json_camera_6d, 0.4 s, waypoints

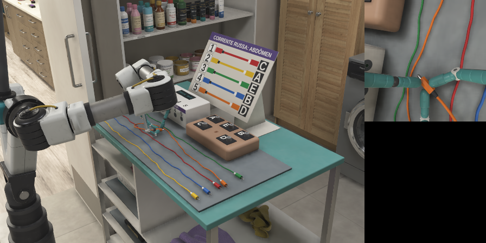R -86 51 1768, 44 75 49, -86 51 0, 13, tips 0 -14 166, 11 7 167, -10 5 166. Base. Camera 832, -4 -90 -44
{"arm": {"position": [-0.086, 0.051, 1.768], "rotation": [0.249, 0.422, -0.872, -0.862, 0.507, -0.001], "gripper": 0.013, "thumb": [0.000, -0.014, 0.166], "index": [0.011, 0.007, 0.167], "middle": [-0.010, 0.005, 0.166]}, "base": [0.000, 0.000, 0.000]}

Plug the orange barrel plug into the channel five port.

{"arm": {"position": [-0.085, 0.044, 1.765], "rotation": [0.248, 0.421, -0.872, -0.862, 0.507, -0.001], "gripper": 0.000, "thumb": [0.000, -0.009, 0.163], "index": [0.004, 0.003, 0.163], "middle": [-0.004, 0.003, 0.163]}, "base": [0.000, 0.000, 0.000]}
